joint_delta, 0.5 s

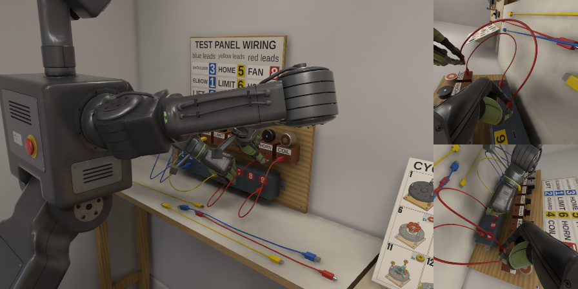R joints 115 59 -124 128 36 -39 16, 501 -187 196, 65 -26 -72, 37 93 0, 1, tips 15 36 124, 16 58 126, 7 45 63, -10 43 56, -22 42 50. L joints 88 22 -116 97 20 -25 23, 545 -42 75, 69 -4 -73, 1 100 -4, 1, tips 15 -35 124, 16 -57 125, 7 -45 63, -10 -43 56, -22 -41 51. Torso joints 412. Base. Camera -296 -762 509, 70 66 -27, 69 -73 1

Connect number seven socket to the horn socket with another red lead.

R498498501499499499501499t502511497i502489496m500500500r500500500l501499501 L499497497491495503494499t502489496i501511496m500500500r500500500l500500500 B500500500
